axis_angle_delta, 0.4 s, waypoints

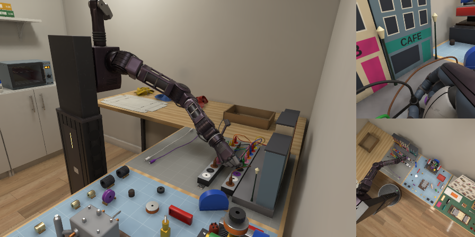R 100 -800 48, 42 -61 -67, -82 -58 2, 2, tips 14 29 90, 15 49 92, 6 37 53, -9 36 47, -18 35 42. Base. Camera -612 -1045 490, 74 58 -35, 63 -78 3

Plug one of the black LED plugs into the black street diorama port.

position: 0.1 -0.1 -0.2; gripper: 0.0; thumb: 0.1 0.8 -0.4; index: 0.1 -0.8 -0.4; middle: 0.0 0.0 0.0; ring: 0.0 0.0 0.0; little: 0.0 0.0 0.0
base: 0.0 0.0 0.0
